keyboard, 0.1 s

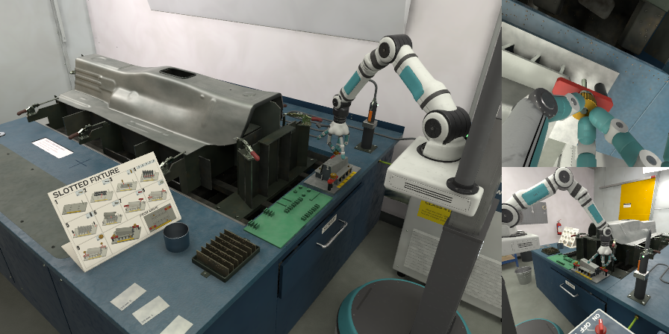R 429 895 1730, 0 100 1, 92 -1 38, 9, tips 0 -15 147, 113 -37 129, 8 8 146, -6 10 146, -113 -37 129. Base. Camera 996, 0 50 87, 100 0 0

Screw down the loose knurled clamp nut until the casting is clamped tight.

> e1 z2
